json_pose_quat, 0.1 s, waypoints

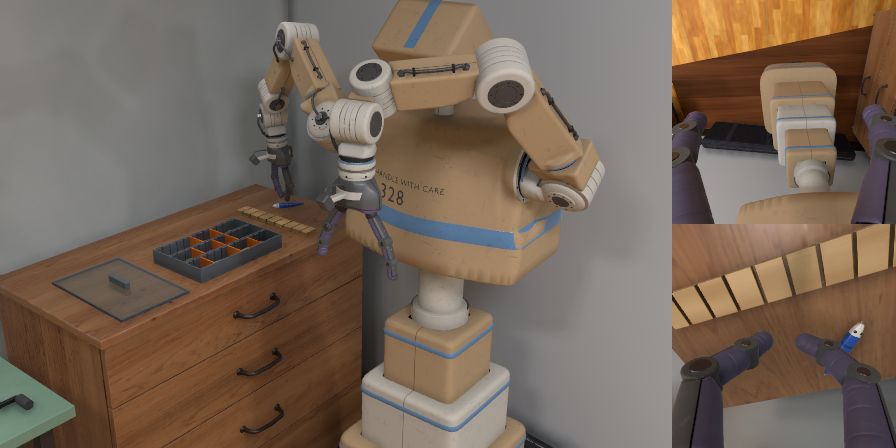R -182 -641 76, -9 4 -100, -33 -94 -1, 18, tips 0 -17 146, 0 17 147. L 401 81 294, 0 0 -100, 0 -100 0, 126, tips 0 75 146, 0 -74 147. Base. Camera 1354 836 856, -71 -59 -38, -64 77 0
{"right": {"position": [-0.182, -0.641, 0.076], "rotation": [0.011, -0.985, 0.168, 0.048], "gripper": 0.018, "thumb": [0.000, -0.017, 0.146], "index": [0.000, 0.017, 0.147]}, "left": {"position": [0.401, 0.081, 0.294], "rotation": [0.001, -1.000, 0.000, 0.002], "gripper": 0.126, "thumb": [0.000, 0.075, 0.146], "index": [0.000, -0.074, 0.147]}, "base": [0.000, 0.000, 0.000]}

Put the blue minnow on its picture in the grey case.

{"right": {"position": [-0.268, -0.677, 0.065], "rotation": [-0.002, -0.956, 0.295, -0.004], "gripper": 0.017}, "left": {"position": [0.401, 0.082, 0.294], "rotation": [0.000, -1.000, 0.000, 0.001]}, "base": [-0.001, 0.000, 0.000]}
